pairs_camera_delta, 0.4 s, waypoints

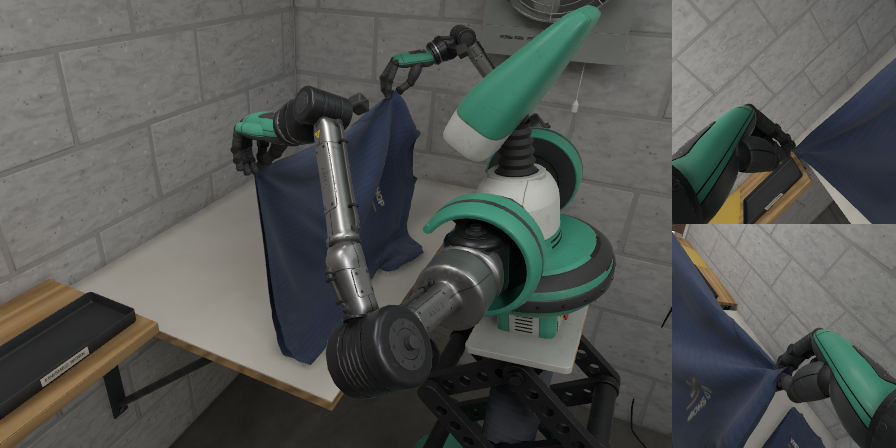R 145 -330 1358, -39 83 41, -92 -31 -25, 0, tips 14 45 122, 23 56 126, 5 57 126, -12 49 122, -28 51 110. L -127 -99 904, -28 67 69, 63 67 -39, 0, tips 13 -50 122, 23 -56 127, 3 -46 123, -13 -47 122, -28 -49 110. Base. Camera 1563, 1 -88 -47

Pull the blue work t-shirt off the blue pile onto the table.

R: rotation rx=+0.1 ry=-0.3 rz=+0.0 thumb thumb_x=+6 thumb_y=+31 thumb_z=-19 index index_x=-4 index_y=-23 index_z=-11 middle middle_x=-1 middle_y=-12 middle_z=-6 ring ring_x=+0 ring_y=+1 ring_z=+0 little little_x=+0 little_y=+1 little_z=+0 | L: position x=+0 y=+0 z=+0 rotation rx=+0.0 ry=-0.1 rz=+0.0 thumb thumb_x=+8 thumb_y=-34 thumb_z=-23 index index_x=-4 index_y=+29 index_z=-14 middle middle_x=+2 middle_y=+7 middle_z=-4 ring ring_x=+0 ring_y=+0 ring_z=+0 little little_x=+0 little_y=+0 little_z=+0 | base forward=+0 left=+0 turn_left=+0.0
